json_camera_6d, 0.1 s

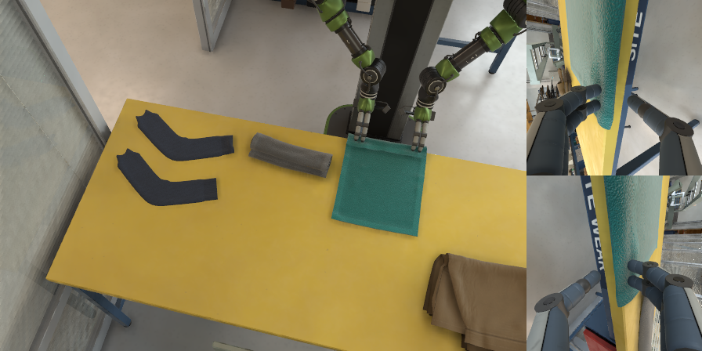R 344 -136 1799, -19 98 4, -15 2 -99, 35, tips 0 -27 146, 12 25 147, -12 25 147. L 536 -100 1771, -18 98 5, 14 -3 99, 34, tips 0 26 146, 12 -25 147, -12 -25 147. Base. Camera 2328, -3 -47 -88
{"right": {"position": [0.344, -0.136, 1.799], "rotation": [0.971, 0.192, -0.141, -0.147, 0.017, -0.989], "gripper": 0.035, "thumb": [0.000, -0.027, 0.146], "index": [0.012, 0.025, 0.147], "middle": [-0.012, 0.025, 0.147]}, "left": {"position": [0.536, -0.100, 1.771], "rotation": [-0.973, -0.189, 0.133, 0.141, -0.027, 0.990], "gripper": 0.034, "thumb": [0.000, 0.026, 0.146], "index": [0.012, -0.025, 0.147], "middle": [-0.012, -0.025, 0.147]}, "base": [0.000, 0.000, 0.000]}

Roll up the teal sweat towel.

{"right": {"position": [0.344, -0.136, 1.798], "rotation": [0.971, 0.193, -0.141, -0.147, 0.018, -0.989], "gripper": 0.023, "thumb": [0.000, -0.021, 0.146], "index": [0.012, 0.020, 0.147], "middle": [-0.012, 0.020, 0.147]}, "left": {"position": [0.536, -0.100, 1.769], "rotation": [-0.973, -0.189, 0.133, 0.141, -0.028, 0.990], "gripper": 0.023, "thumb": [0.000, 0.021, 0.146], "index": [0.012, -0.019, 0.147], "middle": [-0.012, -0.019, 0.147]}, "base": [0.000, 0.000, 0.000]}
